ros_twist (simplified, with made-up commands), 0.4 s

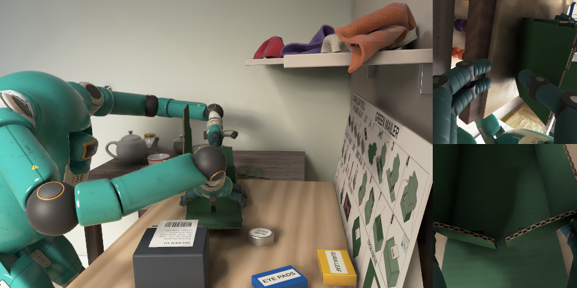R 539 -135 841, -1 77 -64, 100 3 2, 126, tips 0 -84 141, 12 76 146, -12 71 145. L 529 204 867, 5 -81 -58, 3 -58 82, 30, tips 0 24 146, 12 -23 147, -12 -23 147. Base. Camera 595 -1070 1192, -5 98 -21, 100 4 -4

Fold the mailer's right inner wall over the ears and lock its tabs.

right_twist: {linear: {x: 0.000, y: 0.000, z: 0.000}, angular: {x: 0.00, y: 0.00, z: 0.00}}
right_gripper: {position: 0.125}
right_thumb: {thumb_x: 0.000, thumb_y: -0.003, thumb_z: -0.001}
right_index: {index_x: 0.000, index_y: 0.007, index_z: -0.003}
right_middle: {middle_x: 0.000, middle_y: 0.005, middle_z: -0.002}
left_twist: {linear: {x: -0.003, y: -0.001, z: 0.002}, angular: {x: 0.00, y: 0.00, z: 0.00}}
left_gripper: {position: 0.030}
left_thumb: {thumb_x: 0.000, thumb_y: 0.000, thumb_z: 0.000}
left_index: {index_x: 0.000, index_y: 0.000, index_z: 0.000}
left_middle: {middle_x: 0.000, middle_y: 0.000, middle_z: 0.000}
cmd_vel: {linear: {x: 0.000, y: 0.000}, angular: {z: 0.000}}
